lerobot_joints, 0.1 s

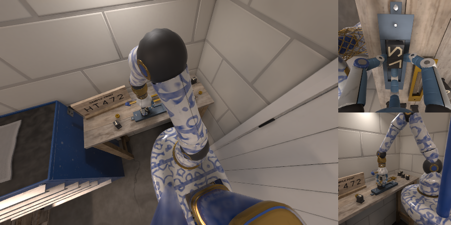R joints -31 20 -12 125 7 37 43, 398 128 54, -1 0 -100, 88 -48 -1, 30, tips 0 -25 147, 23 14 147, -15 9 143. Torso joints 540. Base. Camera 1 128 687, 45 -17 -88, -36 -93 0
{"j1.pos": -30.8, "j2.pos": 19.7, "j3.pos": -11.5, "j4.pos": 124.9, "j5.pos": 6.8, "j6.pos": 36.7, "j7.pos": 42.8, "grip.pos": 21, "thumb_x.pos": 0.0, "thumb_y.pos": -24.7, "thumb_z.pos": 146.8, "index_x.pos": 23.0, "index_y.pos": 14.3, "index_z.pos": 146.5, "middle_x.pos": -14.9, "middle_y.pos": 8.6, "middle_z.pos": 143.5, "t1.pos": 540.5, "forward.pos": 0.0, "left.pos": 0.0, "turn_left.pos": 0.0}

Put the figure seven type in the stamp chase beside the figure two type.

{"j1.pos": -30.9, "j2.pos": 19.2, "j3.pos": -11.6, "j4.pos": 124.8, "j5.pos": 6.7, "j6.pos": 37.2, "j7.pos": 42.9, "grip.pos": 22, "thumb_x.pos": 0.0, "thumb_y.pos": -25.6, "thumb_z.pos": 146.7, "index_x.pos": 23.8, "index_y.pos": 13.8, "index_z.pos": 146.2, "middle_x.pos": -15.7, "middle_y.pos": 8.4, "middle_z.pos": 143.5, "t1.pos": 540.5, "forward.pos": 0.0, "left.pos": 0.0, "turn_left.pos": 0.0}
